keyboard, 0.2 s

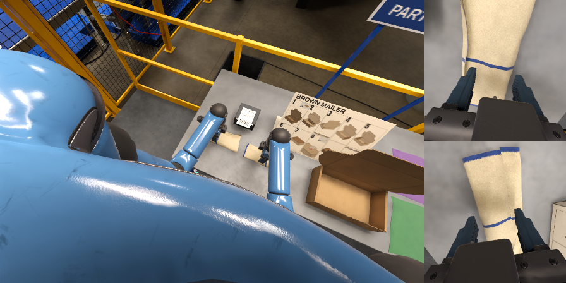R 266 814 274, 0 100 0, 41 0 91, 61. L 25 816 393, -1 100 0, -41 0 -91, 60. Base. Camera 868, 0 92 40, 100 0 0

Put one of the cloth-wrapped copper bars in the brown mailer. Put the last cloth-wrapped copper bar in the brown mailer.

R> d17 f5 s14 L> d3 f3 s8
